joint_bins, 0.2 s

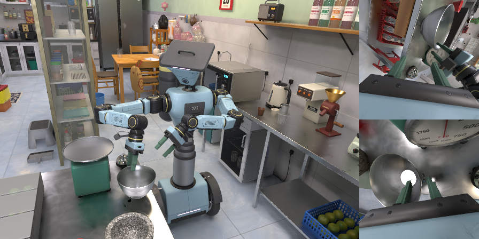R joints 94 79 -83 109 -107 92 -70, 434 -478 99, 28 -25 -93, -96 -17 -24, 38. L joints 85 -12 -81 79 -109 48 -75, 389 -315 126, 16 -78 -61, 12 -60 80, 64. Torso joints 134. Camera 1404 -670 780, -84 37 -41, 38 92 4

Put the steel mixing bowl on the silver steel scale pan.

122 127 125 124 124 120 128 78 128 128 128 128 128 128 128 149 128
